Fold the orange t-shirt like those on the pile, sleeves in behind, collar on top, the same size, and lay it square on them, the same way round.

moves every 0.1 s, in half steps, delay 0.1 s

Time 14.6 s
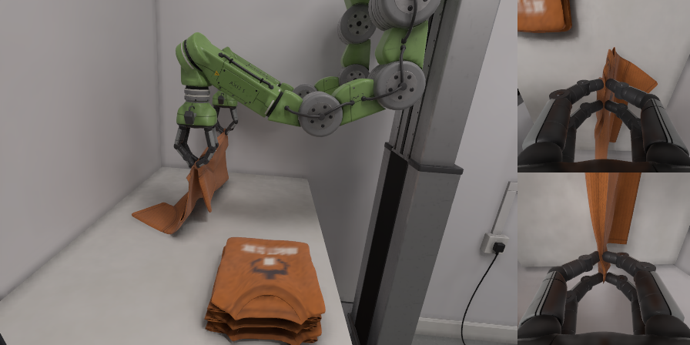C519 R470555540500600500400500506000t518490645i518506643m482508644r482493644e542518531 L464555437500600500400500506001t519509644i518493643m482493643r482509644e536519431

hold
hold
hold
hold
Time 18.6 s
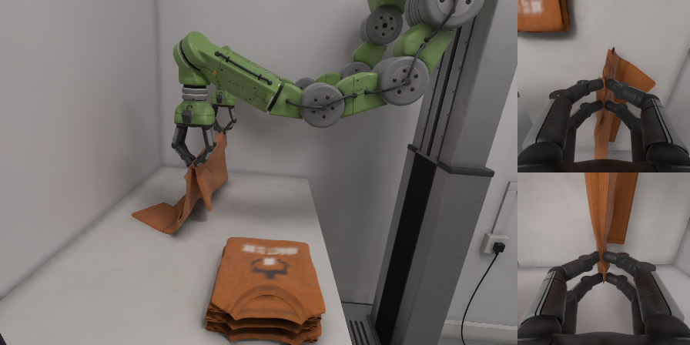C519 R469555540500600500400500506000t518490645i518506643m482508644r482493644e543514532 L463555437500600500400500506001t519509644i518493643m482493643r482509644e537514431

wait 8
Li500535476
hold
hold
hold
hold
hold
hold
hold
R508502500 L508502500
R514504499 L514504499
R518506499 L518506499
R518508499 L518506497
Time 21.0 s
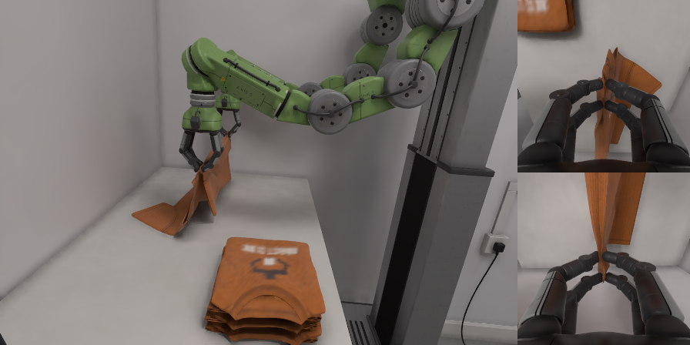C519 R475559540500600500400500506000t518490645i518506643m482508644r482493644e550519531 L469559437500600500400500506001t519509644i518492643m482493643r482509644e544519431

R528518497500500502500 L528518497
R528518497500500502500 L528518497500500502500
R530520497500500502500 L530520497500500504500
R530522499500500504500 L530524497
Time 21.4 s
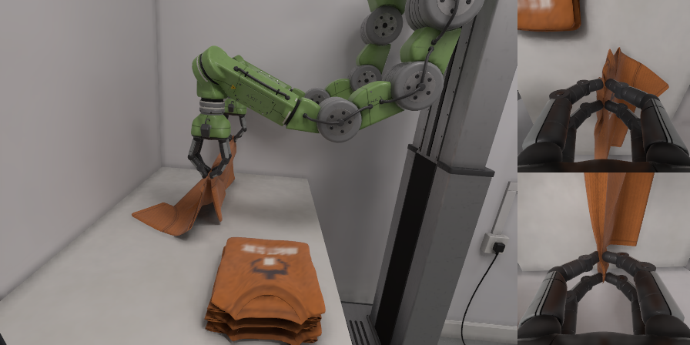C519 R481563539498600500400498506000t518490645i518506643m482508644r482493644e556523530 L475563437498600500400498505001t519509644i518492643m482493643r482509644e551524430

R532526499 L532526499500500504500
R534526497500500502500 L532526499
R534528499500500504500 L534526499500500504500
R534528497500500504500 L534526497
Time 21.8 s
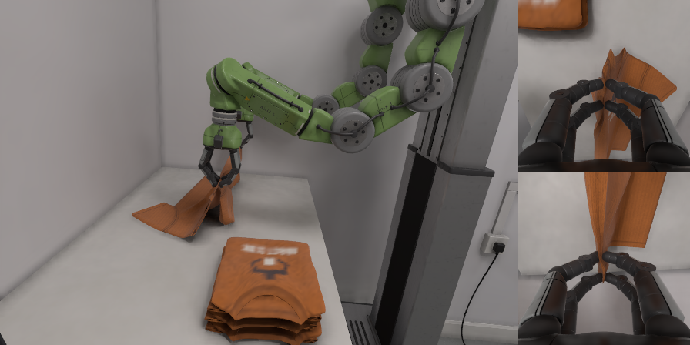C519 R486568539496600500400496506000t518490645i518506643m482508644r482493644e562528530 L480568436496600500400496505001t519509644i518493643m482493643r482509644e557528430

R536528497500500504500 L536530497500500504500
R534528497500500504500 L536530497500500504500
R536530499500500504500 L536530499500502504500
R536530499500500504500 L536530499500500504500
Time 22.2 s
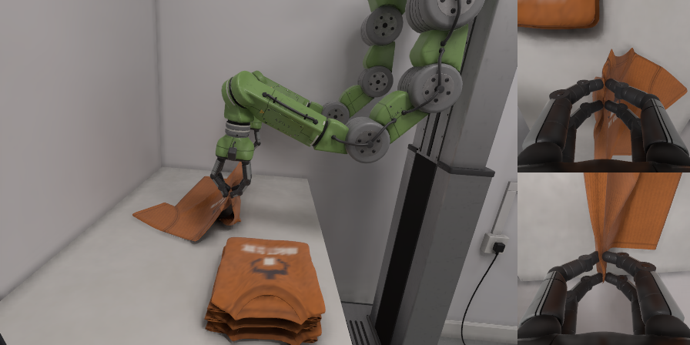C519 R494575539492600500400492506000t518490645i518506643m482508644r482493644e574534529 L488575436492600501400492506001t519509644i518493643m482493643r482509644e569534429

R536530499500500506500 L536530497500500506500
R536530499500500508500 L536530497500500506500
R538530497500500508500r500536475 L536530497500500508500
R536530497500500508500 L536530499500500510500
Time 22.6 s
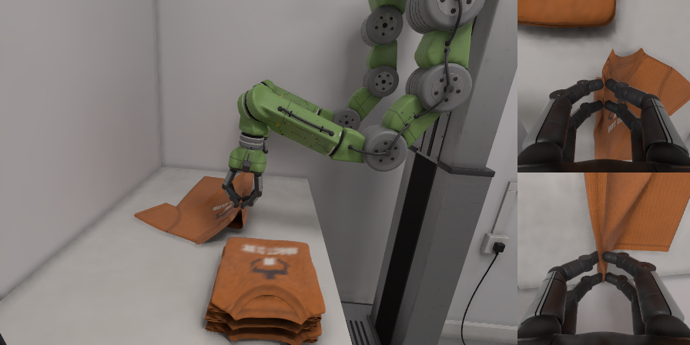C519 R502582538487599500401487506000t518490645i518506644m482508644r482493644e585538527 L496582435488599501401488506001t519509644i518493643m482493643r482509644e580538428

R534532499502500508500 L536532499500500508500
R534532499502500510500 L534532497500500508500
R534530497500500510500 L534530497500500508500
R534528497500500508500 L534528499500500508500
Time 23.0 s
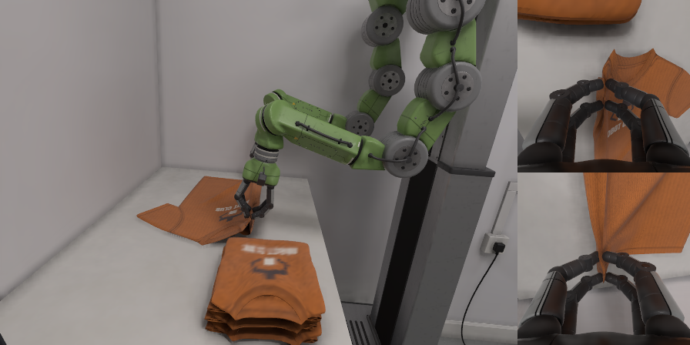C519 R509589538481598501402481506000t518490645i518506644m482508644r482493644e597540526 L503589435482598501402482506001t519509644i518493643m482493643r482509644e591540427

R532526499500500508500 L532526499500500510500
R530522499500500508500 L530524497500500508500
R530520497500500508500 L530520497502500508500
R530518497500500508500 L530518497502500508500
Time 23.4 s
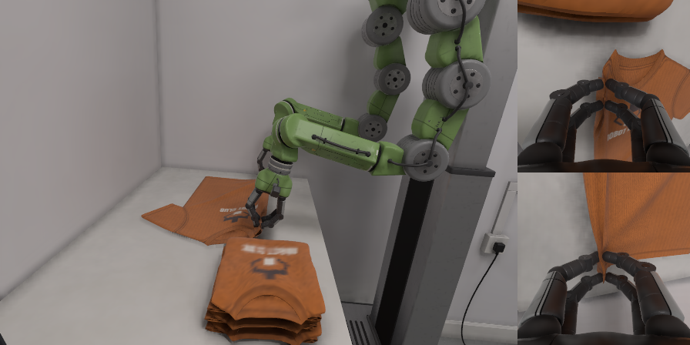C519 R515594537476597501403476506000t518490645i518506644m482508644r482493644e607540524 L509594435476597501403476506001t519510644i518493643m482493643r482509644e602540426

R530518499500500506500 L530516497500500506500
R528514499500500504500 L528514499500500504500
R526512499500500504500 L526512499500500504500
R524508499 L524510497
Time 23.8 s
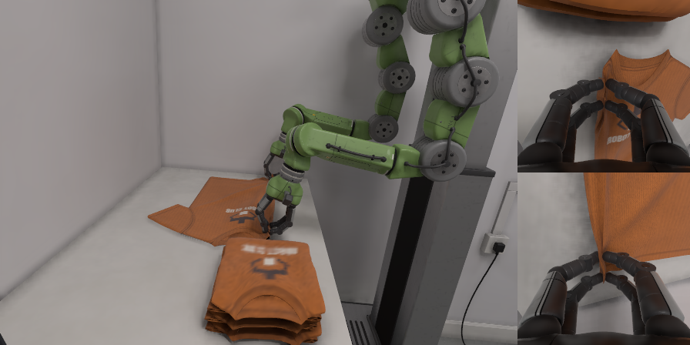C519 R521598537472596501404472506000t518490644i518506644m482508644r482493644e615539522 L515598434472596502404472505001t519510644i518493643m482493643r482509644e610539425

R522508499 L522508499500500502500
R520508497500500502500m500463474 L520506499
R518506499 L518506499500500502500
R516504499 L516504497
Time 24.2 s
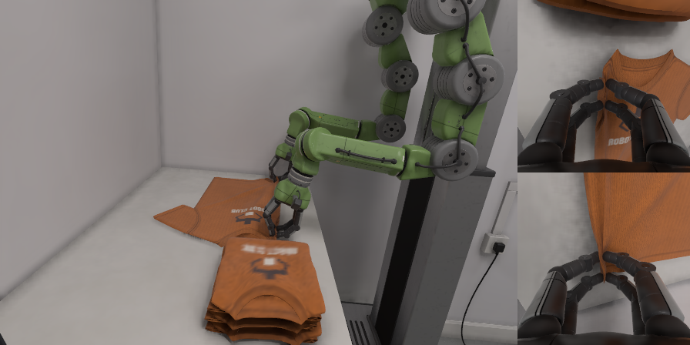C519 R525600537470596501405470506000t518490644i518506644m482508644r482493644e620538521 L519600434471596502405471505001t519510644i518493643m482493643r482509644e615538424

hold
L504500500
hold
hold
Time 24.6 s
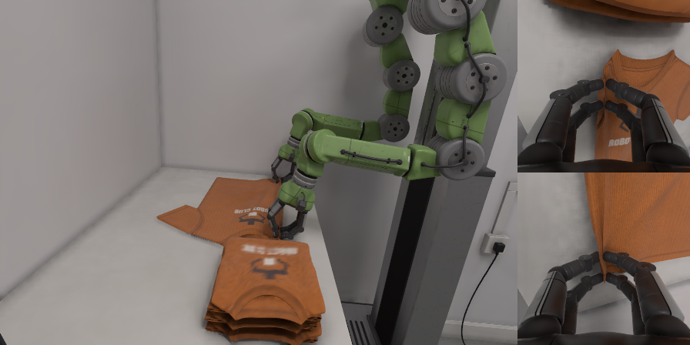C519 R527600537470595502405470506000t518490644i518506644m482508644r482493644e621538521 L521600434470595502405470505001t519510644i518493643m482493643r482509644e616538424

L500500500
L500500500
L500500500
hold
R502500500 L500500500
hold
L500500500
hold
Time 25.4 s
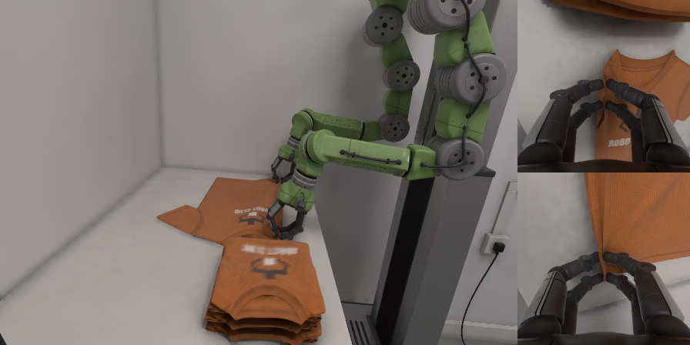C519 R527600537470595502405470506000t518490644i518506644m482508644r482493644e621538521 L521600434470595502405470505001t519510644i518493643m482493643r482509644e616538424

R504498500t500524486i500468478m500466478r500533478 L504500500t500476486i500531480m500532479r500466478
R508498500500500498500t500513494i500482491m500480490r500519491 L508498500500500496500t500487494i500518492m500518491r500480490
R512498500500500494500t500496501i500505501m500503500r500496501 L512496500500500494500t500504501i500495502m500495502r500503501
R516496499500500490500t500489502i500515503m500513502r500486503 L514496499500500492500t500511502i500486503m500486503r500512502
R516496499500500490500t500490502m500512502r500487503 L516498499500500490500i500486503m500486503r500512502
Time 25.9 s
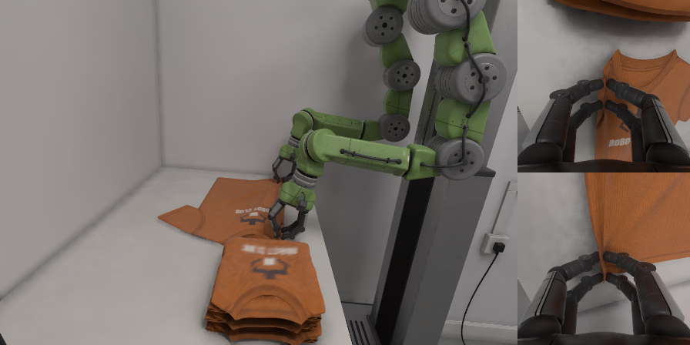C519 R529600537473596501404473506003t518489645i518508644m482510645r482492644e621538521 L523600434473596502404473505005t519512645i518491644m482491644r482510645e616538424

R516498499500500490500t500488501i500517502m500515502r500484502 L516498499500500488500t500513501i500483502m500484502r500515502
R516498499500500488500t500496501i500506501m500505501r500495501 L516496497500500488500t500504501i500494501m500495501r500505501
R514496497500500488500t500494500i500507500m500507500r500493500 L514494497498500490500t500506500i500493500m500493500r500507500
R510492498500500490500t500491500i500509500m500510500r500490500 L512492500498500490500t500509500i500491500m500491500r500510500
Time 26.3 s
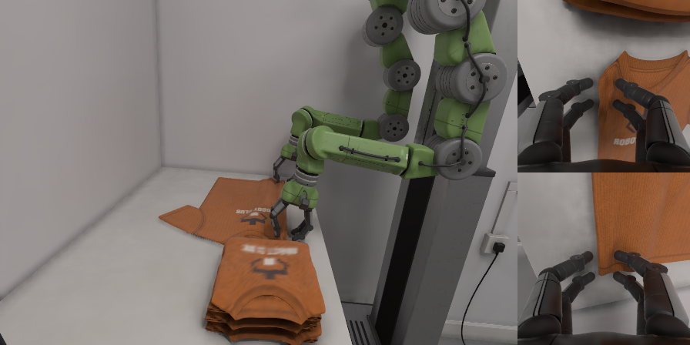C519 R532599537481598501402481506031t518477647i518524647m482523647r482477647e620538521 L526599434481598501402481505032t519524647i518476647m482476647r482523647e614538424

R508488500500500490500t500490500i500509500 L508488500500500488500
R504480500500500488500 L504480500500500488500m500494500r500506500
R500470500500500488500 L498470500500500490500
R492460500500500488500 L490462500500500490500
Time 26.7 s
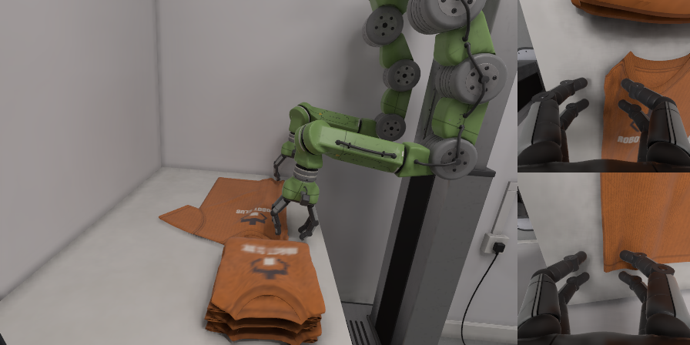C519 R534596536489599501401489506049t518467647i518532647m482532647r482468647e616538522 L528596434489599501401489506049t519533647i518467647m482468647r482532647e610538425

R482456503498500488500 L482456501500500488500
R482464503498500492500 L484464503500500490500
R490484500500500496500
L498496500
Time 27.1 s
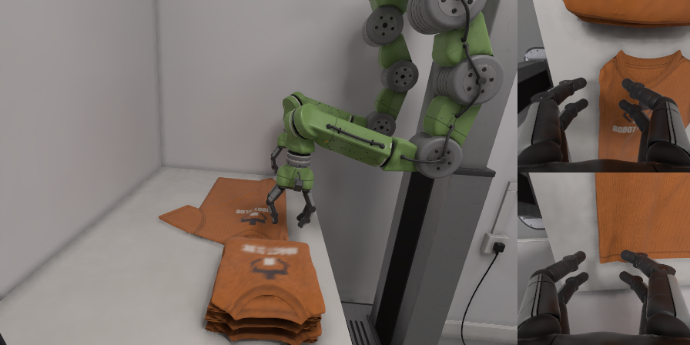C519 R531588537495600500400495506050t518467647i518533647m482533647r482467647e609538524 L525588434495600501400495506050t519533647i518467647m482467647r482533647e603538426

R502498500
R504498500
hold
hold
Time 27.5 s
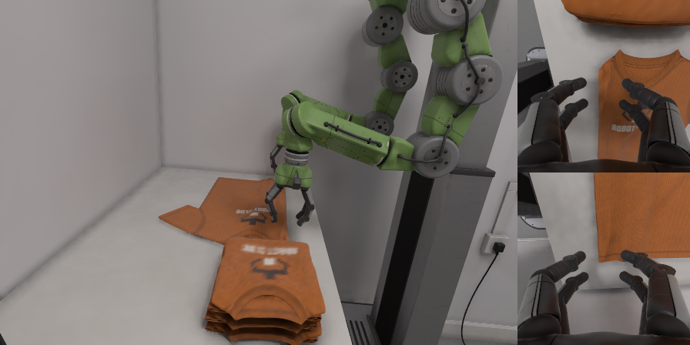C519 R531588537496600500400496506050t518467647i518533647m482533647r482467647e609538524 L525588434496600500400496506050t519533647i518467647m482467647r482533647e603538426

L502500500
hold
hold
R488494500 L488494500
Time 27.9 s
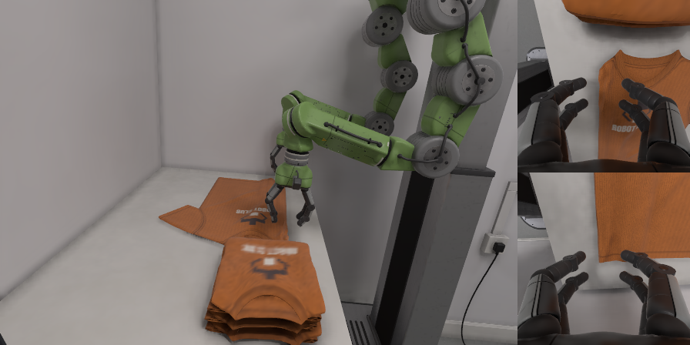C519 R531588537496600500400496506050t518467647i518533647m482533647r482467647e609538524 L525588434496600500400496506050t519533647i518467647m482467647r482533647e603538426

R472488501500500498500 L474488501500500498500
R458486502 L458486504
R446486502500500498500 L446486504500500498500
R438486504500500498500 L438486504500500498500
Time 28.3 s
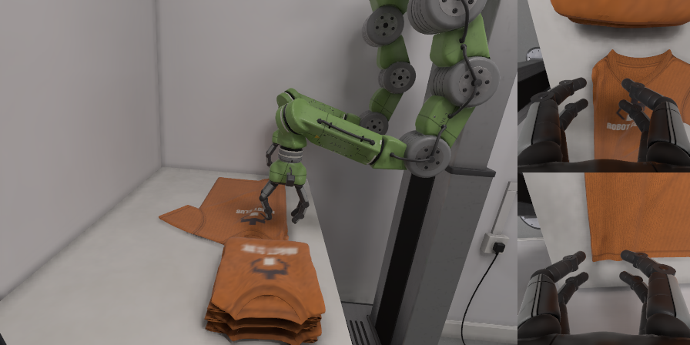C519 R524586537497600500400497506050t518467647i518533647m482533647r482467647e599538525 L518586434497600500400497506050t519533647i518467647m482467647r482533647e593538427

R432488504500500496500 L432486504500500498500
R428490505 L428490505500500496500
R424492503500500498500 L424494505
R424498503 L424498505
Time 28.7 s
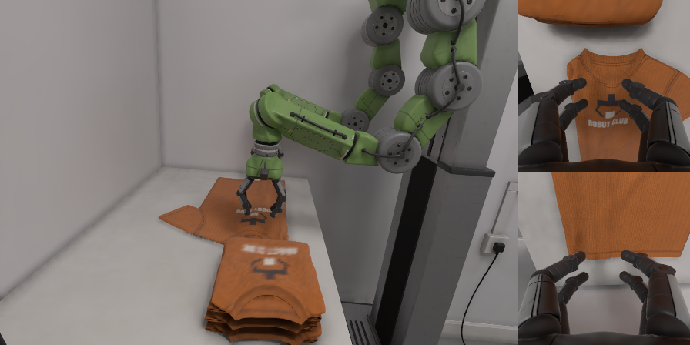C519 R509584538500600500400500506050t518467647i518533647m482533647r482467647e581536528 L503584435500600500400500506050t519533647i518467647m482467647r482533647e576536428

R424504505 L424502505
R428508505 L426508505
R432512503 L432512506
R440516502 L442514506
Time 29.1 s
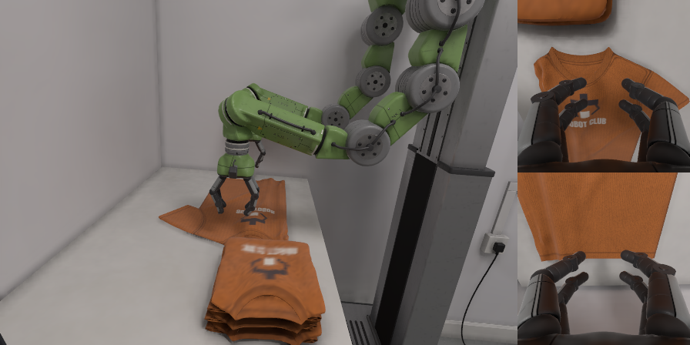C519 R492585539501600500400501506050t518467647i518533647m482533647r482467647e566533529 L486586436501600500400501506050t519533647i518467647m482467647r482533647e560533430

R448516502 L448516504
R460514501 L458516502500500502500
R470512501 L470512501
R484506501 L486506503
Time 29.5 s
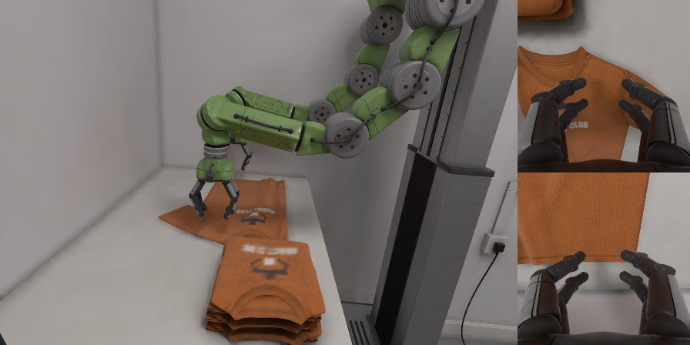C519 R481589539501600500400501506050t518467647i518533647m482533647r482467647e557530530 L475589437501600500400501506050t519533647i518467647m482467647r482533647e551530430

hold
hold
hold
hold
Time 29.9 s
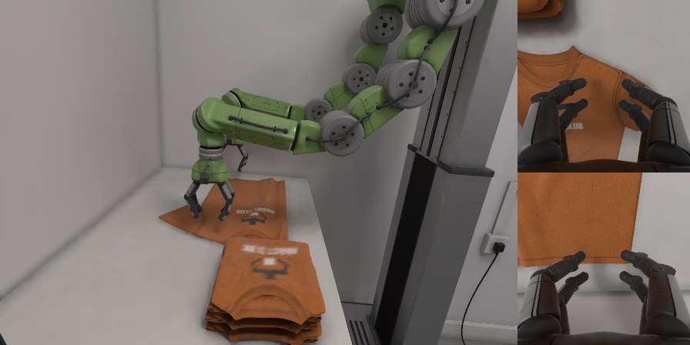C519 R480590539500600500400500506050t518467647i518533647m482533647r482467647e557530530 L474590437500600500400500506050t519533647i518467647m482467647r482533647e551530430

hold
R506502500 L504504498
R510506500 L506508498
R516510499 L510510500
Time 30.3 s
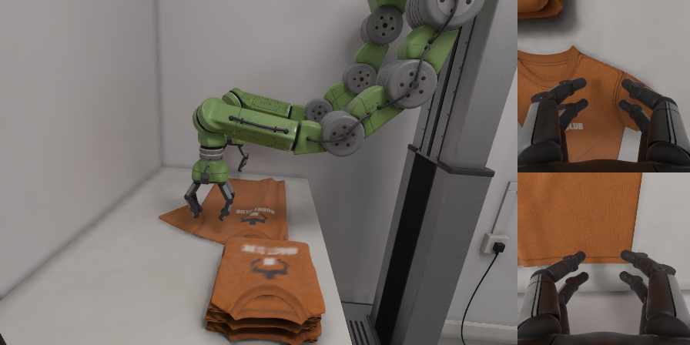C519 R480590539500600500400500506050t518467647i518533647m482533647r482467647e557530530 L474590437500600500400500506050t519533647i518467647m482467647r482533647e551530430

R518512499 L512512500
R518514499 L512516500
R518518497 L510518500
R514520497 L508522500
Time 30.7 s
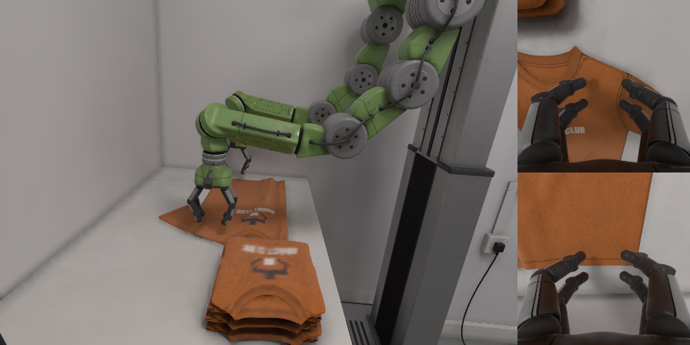C519 R483593539500600500400500506050t518467647i518533647m482533647r482467647e561533530 L476594437500600500400500506050t519533647i518467647m482467647r482533647e553532430

R510522500 L506522500
R506522500 L504522500
R504520500 L502520500
R502520500 L502518498
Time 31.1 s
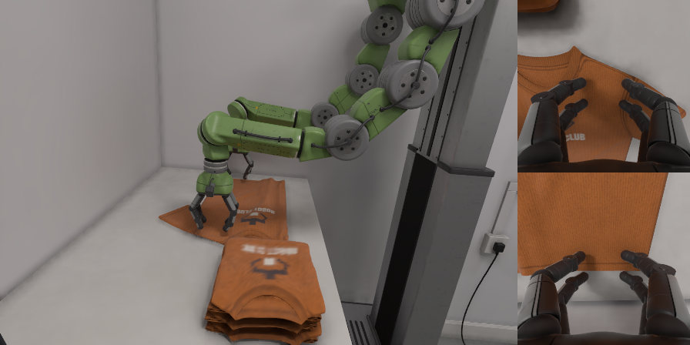C519 R485598539500600500400500506050t518467647i518533647m482533647r482467647e562534530 L477599437500600500400500506050t519533647i518467647m482467647r482533647e554532430

R502518500 L502516500
R502514500 L502512500
R502510500 L502510500
R502506500
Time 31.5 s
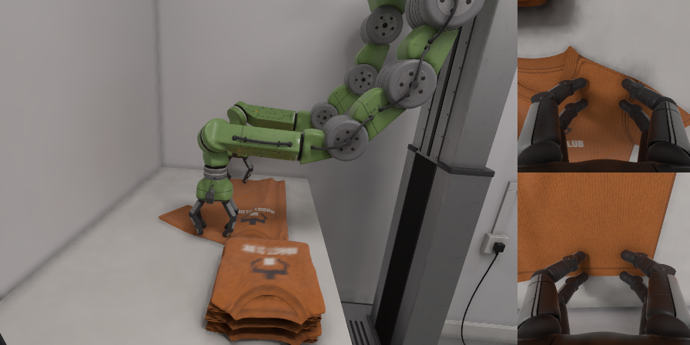C519 R485602539500600500400500506050t518467647i518533647m482533647r482467647e562534530 L476602437500600500400500506050t519533647i518467647m482467647r482533647e553532430

hold
Lr500501500
hold
Rt500503500i500498500m500498500r500503500 Lt500498500i500503500m500502500r500498500
R506504500t500507498i500490498m500491498r500510498 L506504500t500493498i500510498m500510498r500490498
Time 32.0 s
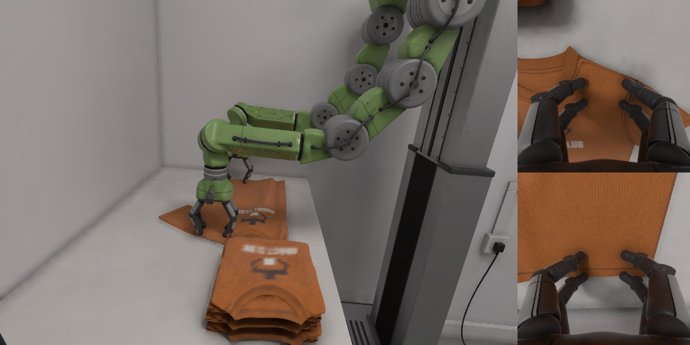C519 R485602539500600500400500506050t518467647i518532647m482532647r482467647e561534530 L476602437500600500400500506050t519533647i518467646m482467647r482533646e553532430

R508504500t500515496i500479494m500479494r500521494 L508504498t500484496i500522494m500522494r500478494
R508502500t500525491i500465486m500466487r500534487 L508502498t500474491i500535486m500536486r500464486
R508500498t500527490i500464483m500465484r500535484 L508500500t500472489i500537483m500537482r500463482
R508498500t500517495i500479492m500479492r500521492 L508498500t500483494i500522491m500522491r500478491
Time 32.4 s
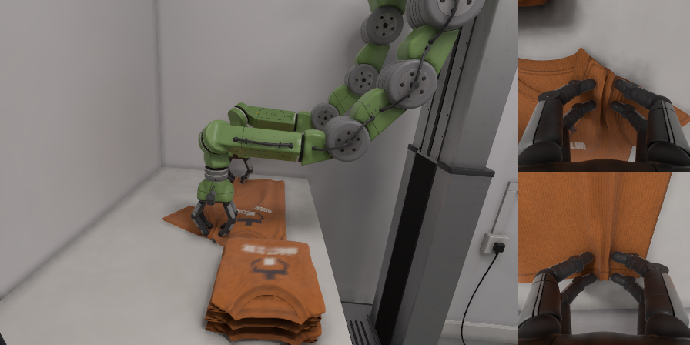C519 R486603539500600500400500506004t518487641i518507639m482509639r482490640e563534530 L477603437500600500400500506002t519512641i518493638m482492639r482508639e554533430

R510498500t500509499i500490498m500487497r500513497 L508498500t500491498i500510498m500514496r500487496
R508498500t500504500i500496500m500493499r500507499 L508498500t500496500i500504501m500508499r500493500
R508498498t500497502i500506504m500503503r500497503 L508500500t500503503i500494505m500497503r500504504
R508500500t500492503i500513505m500511504r500490504 L508500498t500509504i500486506m500488505r500512505
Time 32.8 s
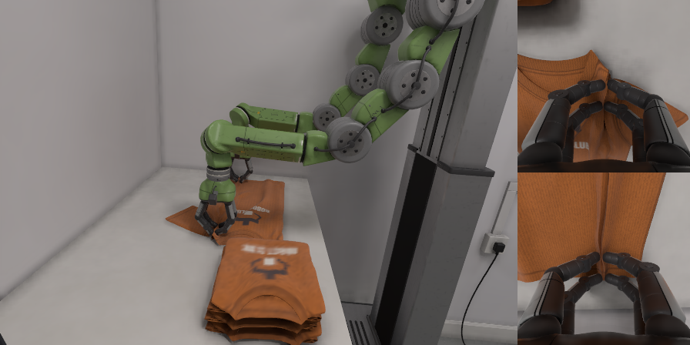C519 R487603539500600500400500506003t518488643i518507641m482509642r482490642e564535529 L479603437500600500400500506001t519511643i518494641m482492642r482508642e556534430

R508500500t500494503i500511505m500509504r500491504 L508500498t500507504i500487506m500490505r500510505
R506500500t500495503i500510504m500508504r500492504 L508500500t499506503i500491503m500492503r500510503
R506502500t500499502i500501502m500502502r500499502 L508502500t500500501i500499501m500499501r500502501
R508502500t500504499i500493498m500494498r500506498 L508504500t500496498i500506498m500506498r500494498
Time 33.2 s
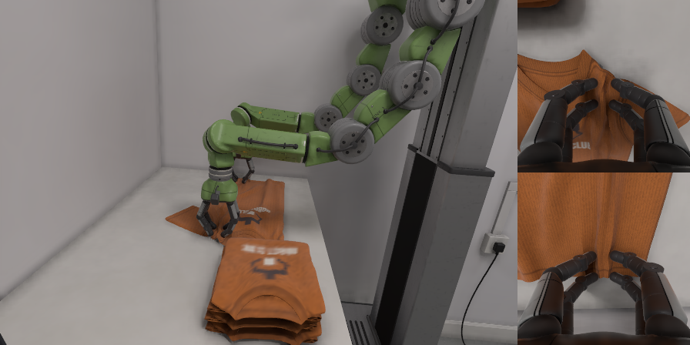C519 R488602539499600500400499506020t518482647i518518647m482518647r482482646e565535529 L480602437499600500400499506020t518519647i518483646m482483646r482518646e557534430

R508504500t500516493i500476490m500477490r500522490 L508504500t500486494i500519492m500519492r500480492
R508504498t500525487i500464479m500464480r500535480 L508502500t500477489i500532483m500531483r500467483
R508500498t500526485i500465476m500465477r500535477 L506500500t500473485i500536476m500536476r500463476
R508498500t500525486i500467477m500466477r500535477 L508498500i500532478
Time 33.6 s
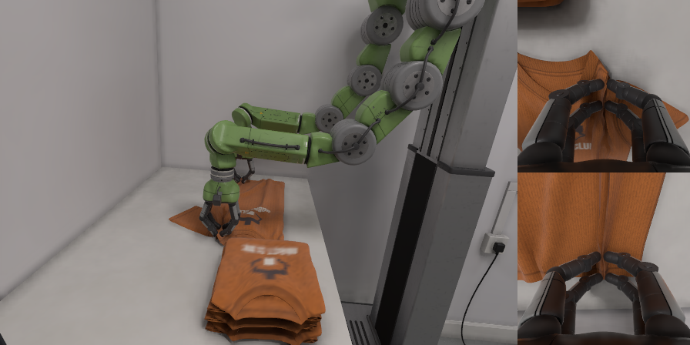C519 R489603538500600500400500506001t518490644i518507643m482508643r482491643e567536529 L481603437500600500400500506000t519509643i518494642m482492643r482508643e558535430

R508498500i500466477m500465477 L508500500t500476486m500534477r500465477
R508500500r500535477 L508500500i500533478
R506500500t500525485m500465476r500535476 L508500500
Lr500465476
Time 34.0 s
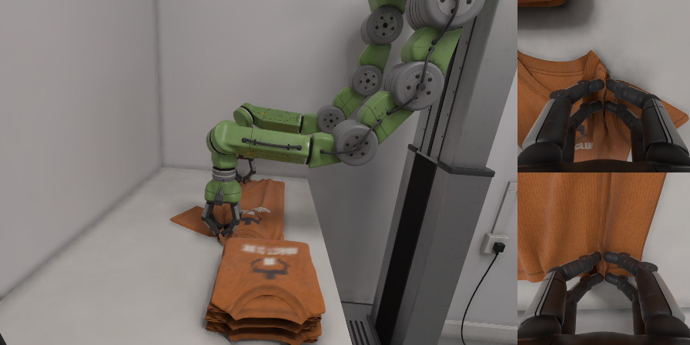C519 R491603538500600500400500506000t518490644i518507643m482508644r482492644e568536529 L482603437500600500400500506000t519509643i518494642m482492643r482508643e559535430

R504500500i500466476
hold
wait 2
R504492500 L504492500
R506484500 L506484500
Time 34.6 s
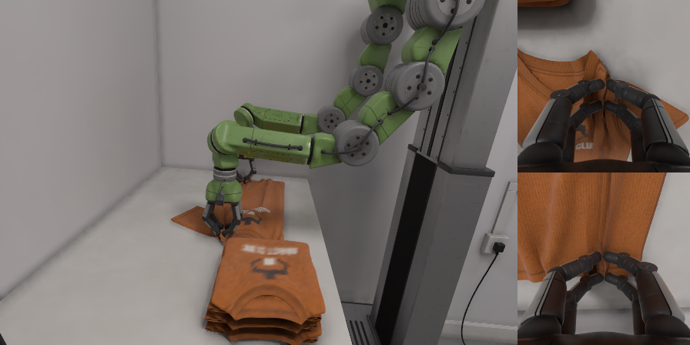C519 R491602538500600500400500506000t518491644i518507643m482508644r482492644e568536529 L483602437500600500400500506000t519509644i518494643m482492643r482508643e560535430

R506478500 L506478500
R506474500 L506476498
R508472500 L508472498
R510470500 L510470498
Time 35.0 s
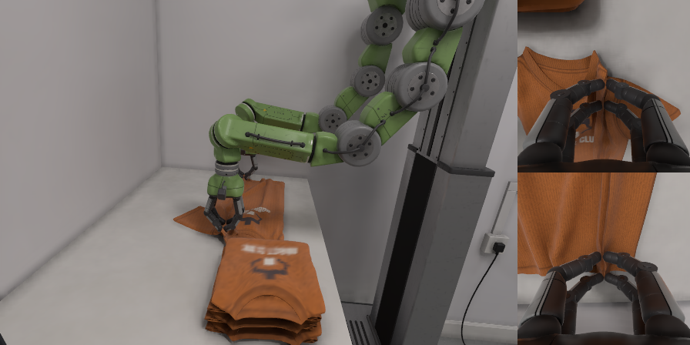C519 R492597538500600500400500506000t518491644i518507643m482508644r482492644e570536529 L484597436500600500400500506000t519509644i518494643m482492643r482508643e561535430

R512466500 L512466500i500533477
R514466499 L514464499
R516464499 L516462499
R518462499 L518462497
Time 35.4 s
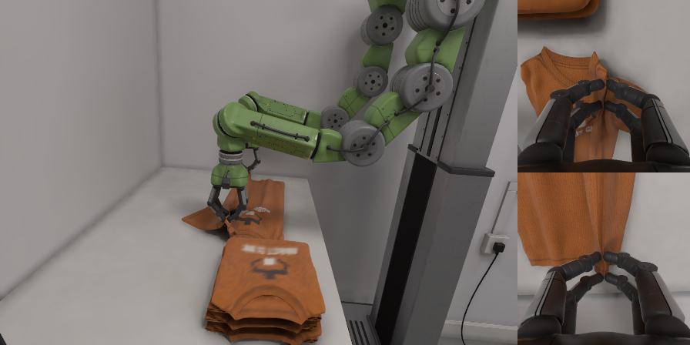C519 R495590538499600500400499506000t518491644i518507643m482508644r482492644e572536529 L487590436499600500400499506000t519509644i518494643m482492643r482508643e564535429

R520460499 L520462497
R522460499 L522460497
R524460499 L524460499
R528460499 L526460497
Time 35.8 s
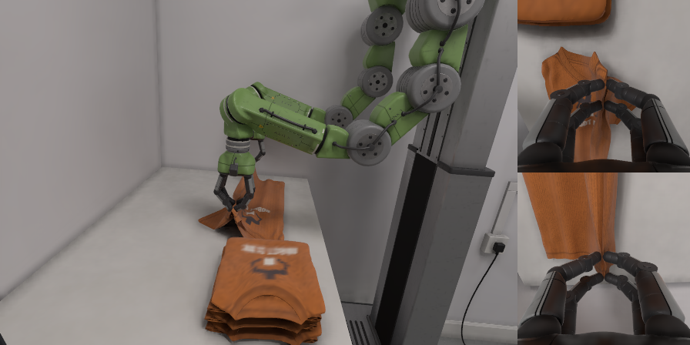C519 R499581538499600500400499506000t518491644i518507643m482508644r482492644e575535528 L491581436499600500400499506000t519509644i518494643m482492643r482508643e567534429

R530458499 L532460497
R534460499 L534460497
R536462499 L536462497
R538462499e526476497 L538462497e510494500
